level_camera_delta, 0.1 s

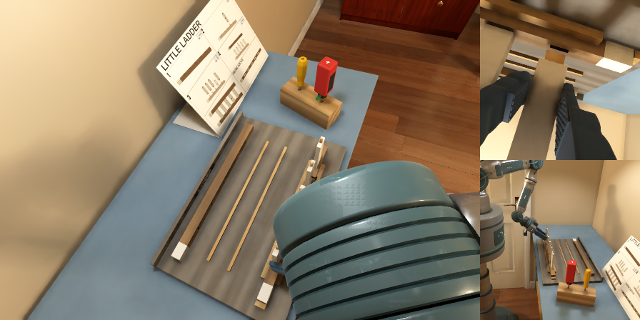R 7 693 143, -72 59 35, -43 1 -90, 33. Base. Camera 800, -10 85 52, 99 11 0

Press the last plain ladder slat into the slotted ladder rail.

R500500500500500500486 B500500500
